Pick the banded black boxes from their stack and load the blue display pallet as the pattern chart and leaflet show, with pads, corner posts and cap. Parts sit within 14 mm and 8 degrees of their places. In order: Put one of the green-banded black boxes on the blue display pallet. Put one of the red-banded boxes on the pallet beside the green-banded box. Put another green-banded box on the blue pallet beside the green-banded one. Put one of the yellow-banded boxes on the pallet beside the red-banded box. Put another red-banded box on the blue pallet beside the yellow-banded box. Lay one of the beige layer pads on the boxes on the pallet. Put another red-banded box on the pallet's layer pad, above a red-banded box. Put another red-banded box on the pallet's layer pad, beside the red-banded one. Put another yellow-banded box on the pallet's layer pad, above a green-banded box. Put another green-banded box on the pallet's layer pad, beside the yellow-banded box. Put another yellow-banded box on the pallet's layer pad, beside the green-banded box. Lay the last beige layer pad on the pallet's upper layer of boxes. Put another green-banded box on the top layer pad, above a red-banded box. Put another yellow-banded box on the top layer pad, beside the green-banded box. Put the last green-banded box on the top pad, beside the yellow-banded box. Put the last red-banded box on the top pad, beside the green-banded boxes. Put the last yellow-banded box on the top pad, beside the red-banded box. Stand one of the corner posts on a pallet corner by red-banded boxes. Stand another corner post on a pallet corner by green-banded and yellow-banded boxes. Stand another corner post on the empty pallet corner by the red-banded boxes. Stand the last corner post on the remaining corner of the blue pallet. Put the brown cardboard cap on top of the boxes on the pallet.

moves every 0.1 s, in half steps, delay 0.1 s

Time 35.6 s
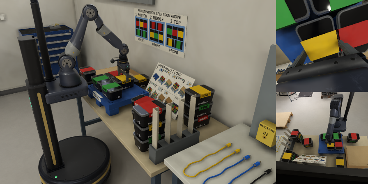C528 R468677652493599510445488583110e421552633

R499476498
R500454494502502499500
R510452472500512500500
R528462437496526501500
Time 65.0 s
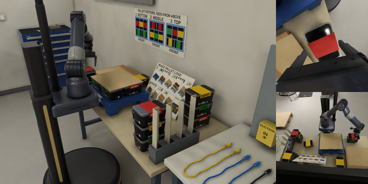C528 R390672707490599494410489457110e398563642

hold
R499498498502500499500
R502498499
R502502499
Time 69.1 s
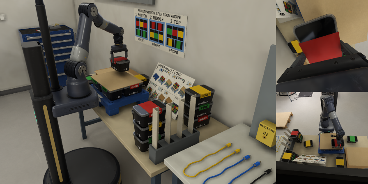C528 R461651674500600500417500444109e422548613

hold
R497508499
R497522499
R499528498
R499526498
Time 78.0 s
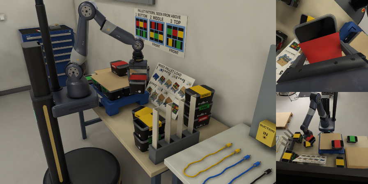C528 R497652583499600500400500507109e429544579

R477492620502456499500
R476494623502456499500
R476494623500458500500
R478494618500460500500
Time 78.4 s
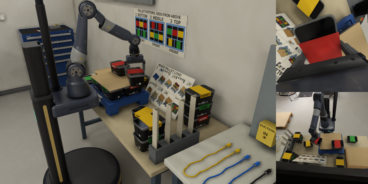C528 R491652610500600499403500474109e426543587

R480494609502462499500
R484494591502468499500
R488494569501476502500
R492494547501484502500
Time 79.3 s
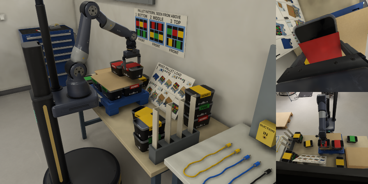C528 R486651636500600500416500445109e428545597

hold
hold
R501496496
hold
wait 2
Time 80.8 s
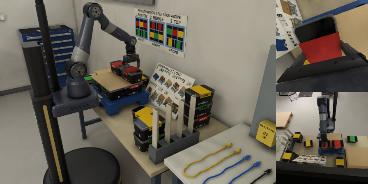C528 R485660638500600500417500445109e431547601

R499502498500500500510
hold
R497494499
R497482499
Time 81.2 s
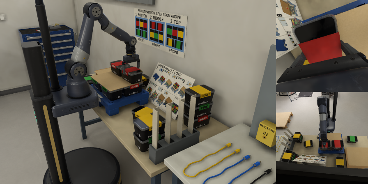C528 R485661638500600500417500445110e432547601

R500466500500498500500
R501448502
R503446524502484499500
R513456563503462501500
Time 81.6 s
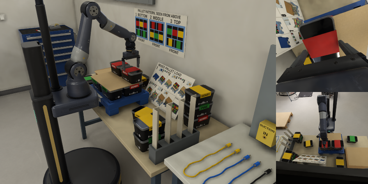C528 R485652639500600500418500443110e428546599

R522476596504444501500
R527490613506432500500
R527498619506428500500
R529502625506426500500
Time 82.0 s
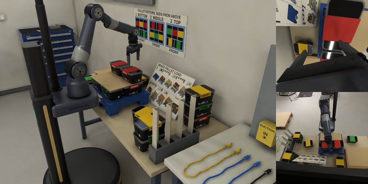C528 R489647657499600503444502417110e432549607

R526524618508430498500
R522558598508440498500
R519586582506448498500
R519602576506454498500
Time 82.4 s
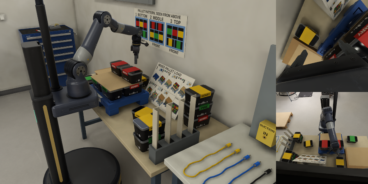C528 R495656684497600506497506400110e442561622

R518604572508456498500
R518604570508456498500
R516594564506460498500
R512586559506466498500
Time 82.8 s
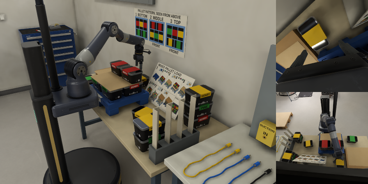C528 R499676698495600508527509404110e451580636

R510568545506472498500
R508550531504480499500
R506530519504488499500
hold
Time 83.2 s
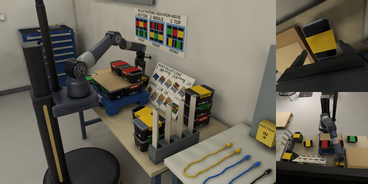C528 R501691709494599509547511413110e455597645

hold
R501498497
R501500497500500500500
hold
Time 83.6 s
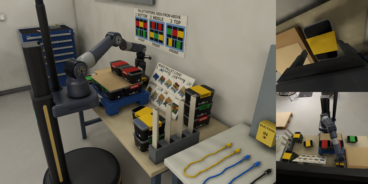C528 R501693710494599510549512414110e455599645

hold
R494514495500498500500
R492530494500496500500
R492536496500496500500
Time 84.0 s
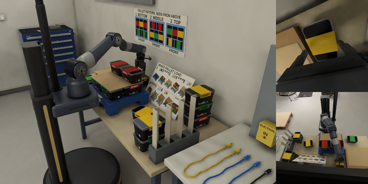C528 R501695710494599510550512414110e455600645

R497528499
R497516503
R495508504
R495506504494500495500
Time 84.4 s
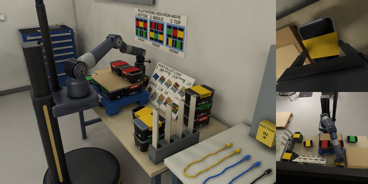C528 R500701711494599510551512415110e456603646

R498512501489500491500
R498518501487500492500
R499520498489500493500
R499514498494500495500
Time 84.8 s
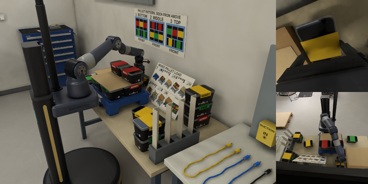C528 R500703711499600502552503415110e454607649

R499506498497500499482
hold
R499498498
hold
R499494498
R499472496
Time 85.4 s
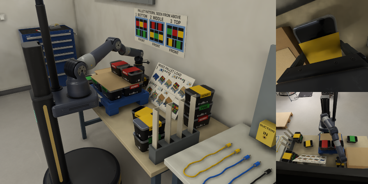C528 R500705711501600499552499414109e453610650

R499444496
R497408497502500499500
R494384494
R488366489
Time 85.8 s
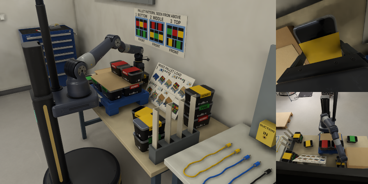C528 R499696711500600499552499414109e452603649

R483364486
R481362487
R481358485
R478360484
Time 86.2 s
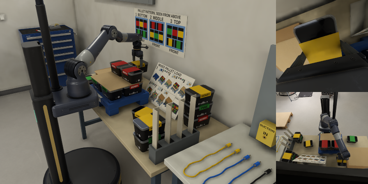C528 R496668709500600500552499414109e447585643

R473362481
R459370471
R441384458500498500500
R414416441
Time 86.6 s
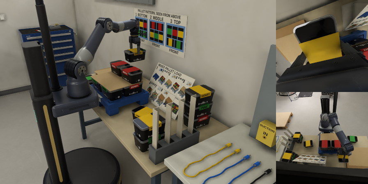C528 R490640704500600500552499414109e441571636

R393452427500498500500
R379478416
R379490416501498502500
R379498416
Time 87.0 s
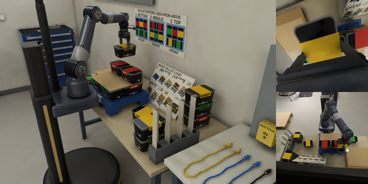C528 R469629690501600500553500415109e425552619

R376498413500498500500
R378498412
R384500419498498501500
R393516425499498503500
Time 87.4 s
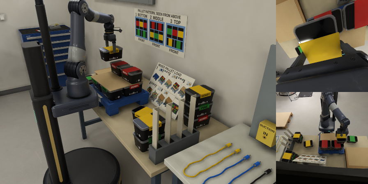C528 R446629674501600500554500416109e409541599

R409534436
R446562460
R481580485
R504574499498498501500
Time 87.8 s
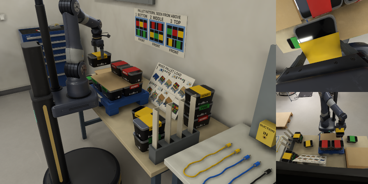C528 R425635659500600500555500416109e402539587

R511556503
R509528501
hold
hold
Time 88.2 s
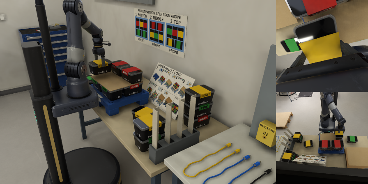C528 R425651659500600499556499417109e405540595

hold
hold
R504508501
R508524504
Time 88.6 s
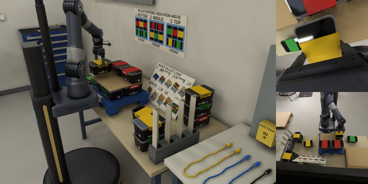C528 R425651659500600499556499417109e405540595

R508530504
R508528504
R507522502
R504514501
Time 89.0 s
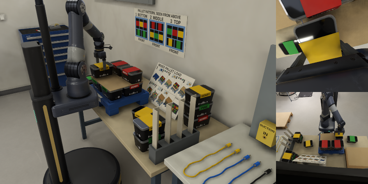C528 R427659660500600499555499417109e407542601

R502504499502500499500
hold
hold
R501502497502500499510
hold
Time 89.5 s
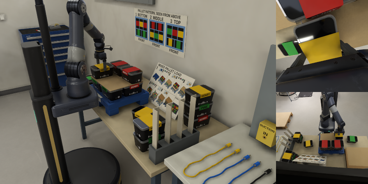C528 R427660660500600499555499417109e408542603

hold
R499488498
R499474498
R497456499500502500500
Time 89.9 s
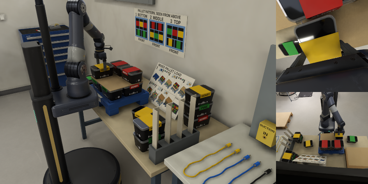C528 R427659660501600500555500417110e408542602

R495446506501508502500
R481452525499526503500
R462470545499546503500
R450488562497558505500
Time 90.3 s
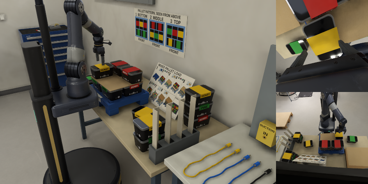C528 R424649664500600500543500410110e406541597

R448500567497562505500
R446504569497566505500
R446510567497566505500
R446534567495566504500
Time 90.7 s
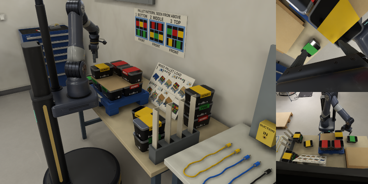C528 R412649679496600498497498400110e405543608

R448564567495564504500
R451588564495562504500
R452598561495560504500
R453602559494556502500
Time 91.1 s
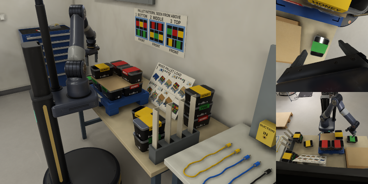C528 R402661692493600496456494410110e402552626

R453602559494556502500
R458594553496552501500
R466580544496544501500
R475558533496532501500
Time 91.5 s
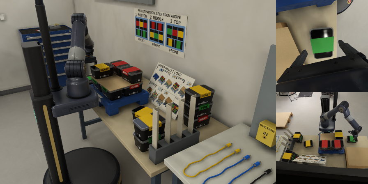C528 R391685706491599494422489439110e399567645

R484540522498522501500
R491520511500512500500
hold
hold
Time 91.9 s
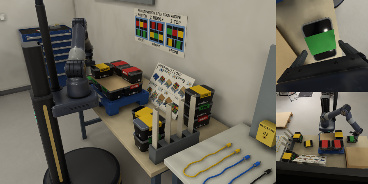C528 R388693710490599494414488451110e397575652

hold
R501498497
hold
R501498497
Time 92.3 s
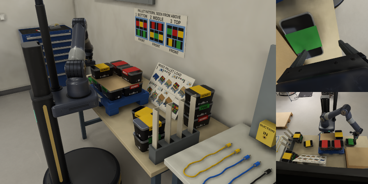C528 R388693710490599494414488451110e397575652

hold
R501498497
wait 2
R523498499
R544496501500502500500
R561496500
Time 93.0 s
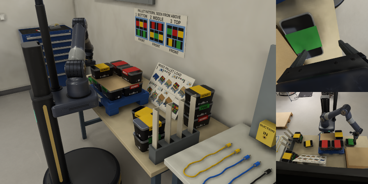C528 R390693710490599494414488451110e398575652

R563498499500502500500
R554500500500502500500
R539502498
R520502498
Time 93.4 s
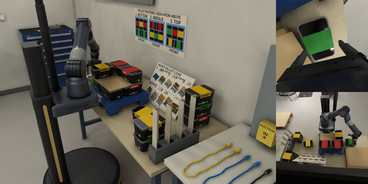C528 R401692710489599494413488452110e405575652

hold
hold
hold
hold
R497516499500502500500
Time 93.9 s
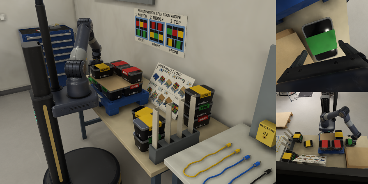C528 R405693710489599494413488452110e406576652

R495532497
R495536497
R497528499
R496516495
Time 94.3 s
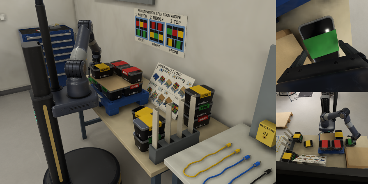C528 R404699710489599494412488453110e406579655

R492506494502500499500
R494508495504500492500
R497514497507500487500
R499518498508500485500
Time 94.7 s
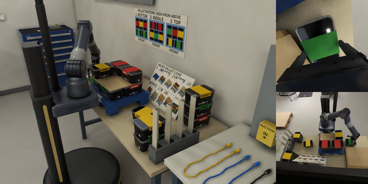C528 R403702710493600496412492453110e405580655

R499520498507500487500
R501514497504500492500
R501506497501500497482
hold
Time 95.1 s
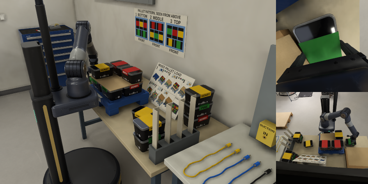C528 R403705710501600500412501453110e402581656

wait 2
R500494500
R499474498
R501444497
R501412496503504501500
